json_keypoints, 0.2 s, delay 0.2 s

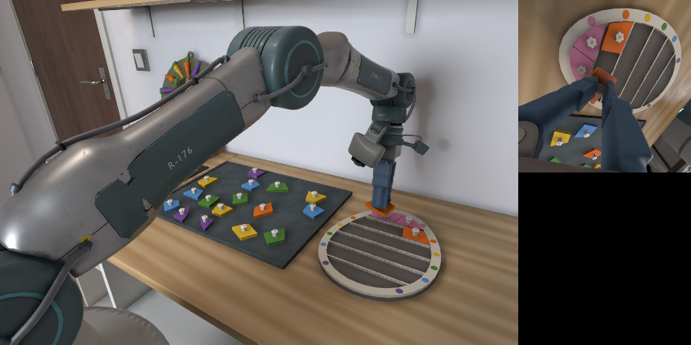R 632 327 71, -17 -23 -96, -69 -67 28, 13. Base. Camera 226 -283 496, 19 88 -43, 97 -24 -7
{"arm": {"points": [651.6, 353.8, 186.4, 643.0, 337.7, 66.7, 620.5, 315.7, 75.8]}, "base": [0.0, 0.0, 0.000]}

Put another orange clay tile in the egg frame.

{"arm": {"points": [647.6, 327.2, 174.9, 646.7, 306.9, 55.8, 636.2, 282.1, 63.4]}, "base": [0.1, -0.1, 0.000]}
